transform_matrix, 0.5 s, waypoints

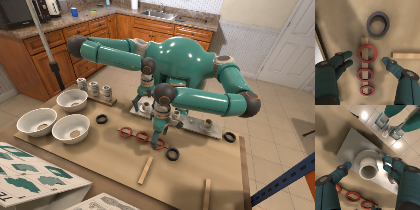R 316 -104 931, 0 0 -100, -60 80 0, 76, tips 0 -47 146, 12 46 147, -12 46 147. L 490 13 939, 0 2 -100, 99 -12 -1, 70, tips 0 44 146, 12 -43 147, -12 -43 147. Base. Camera 878 64 1462, -74 -14 -65, -26 96 9
right matrix: -0.801 -0.599 -0.001 0.316 -0.599 0.801 0.000 -0.104 0.000 0.001 -1.000 0.931; gripper: 0.076; thumb: 0.000 -0.047 0.146; index: 0.012 0.046 0.147; middle: -0.012 0.046 0.147
left matrix: 0.124 0.992 -0.004 0.490 0.992 -0.124 0.018 0.013 0.018 -0.007 -1.000 0.939; gripper: 0.070; thumb: 0.000 0.044 0.146; index: 0.012 -0.043 0.147; middle: -0.012 -0.043 0.147
base: 0.000 0.000 0.000

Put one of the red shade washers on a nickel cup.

right matrix: -0.801 -0.599 -0.001 0.316 -0.599 0.801 0.001 -0.103 0.000 0.001 -1.000 0.931
left matrix: 0.123 0.992 0.000 0.492 0.992 -0.123 0.015 0.013 0.015 -0.002 -1.000 0.916; gripper: 0.071; index: 0.012 -0.043 0.146; middle: -0.012 -0.043 0.146
